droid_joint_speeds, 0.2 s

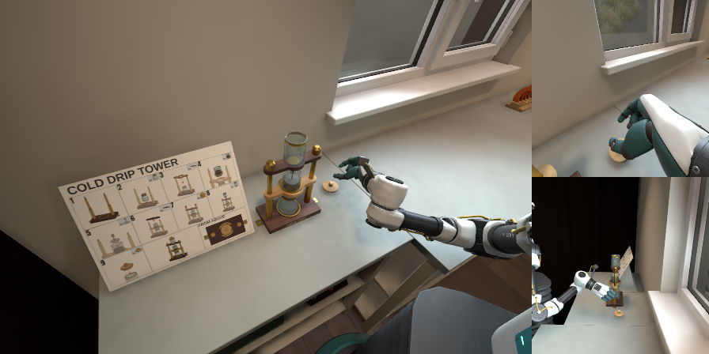R joints -10 37 128 -26 -84 123, 420 -455 115, 72 -19 -66, -7 -98 20, 19, tips 15 23 124, 15 71 125, 6 44 75, -10 40 66, -22 39 59. Torso joints 261. Base. Camera 369 200 662, 33 -64 -69, -89 -46 1

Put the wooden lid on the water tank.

[-0.30, 0.11, -0.09, 0.19, 0.03, 0.88, 0.80, 0.000, 0.000, 0.000, 0.000, 0.000, 0.000, 0.000, 0.000, 0.000, 0.000, 0.000, 0.000, 0.000, 0.000, 0.000, 0.000, 0.000, 0.000, 0.00]
